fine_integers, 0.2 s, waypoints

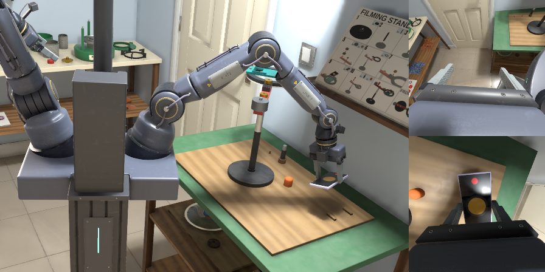R -24 -762 918, -12 -24 -96, -74 -62 25, 69. L 370 203 1194, 46 -61 -64, -87 -45 -20, 110. Base. Camera -1338 -54 1717, 88 -17 -44, -14 -98 10
-2407,-76171,91835,26087,-11914,-86,6927,36995,20347,119373,21742,-14750,11583,11000,0,0,0

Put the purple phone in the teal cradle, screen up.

-211,-73801,95816,26479,-9819,-903,5931,37010,20371,119366,21725,-14741,11586,11000,4,-10,0
